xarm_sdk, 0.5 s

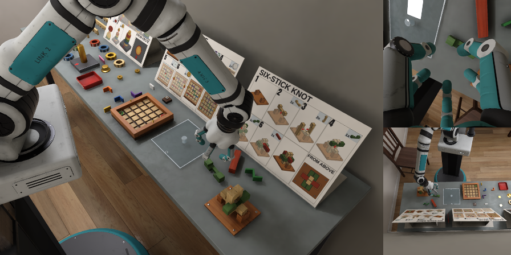R 560 -58 145, -1 36 -93, -39 -86 -32, 64, tips 0 -42 146, 37 -12 146, 23 32 146, -23 32 146, -37 -12 146. Base. Camera 210 -630 862, 31 66 -69, 91 -42 0
arm.set_servo_cartesian([560.4, -58.2, 145.0, -160.9, 8.7, -21.5])
arm.set_gripper_position(346)
arm.move_thumb(0.0, -42.2, 146.4)
arm.move_index(37.1, -12.4, 146.0)
arm.move_middle(23.3, 31.6, 146.3)
arm.move_ring(-23.2, 31.5, 146.4)
arm.move_little(-37.1, -12.3, 146.4)
base.move(0.0, 0.0, 0.0)

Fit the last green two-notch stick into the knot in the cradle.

arm.set_servo_cartesian([561.9, -19.4, 122.0, -152.3, 3.7, -3.0])
arm.set_gripper_position(354)
arm.move_thumb(0.0, -41.3, 146.5)
arm.move_index(38.8, -13.1, 145.9)
arm.move_middle(24.0, 33.2, 146.1)
arm.move_ring(-23.8, 33.1, 146.2)
arm.move_little(-38.8, -13.0, 146.2)
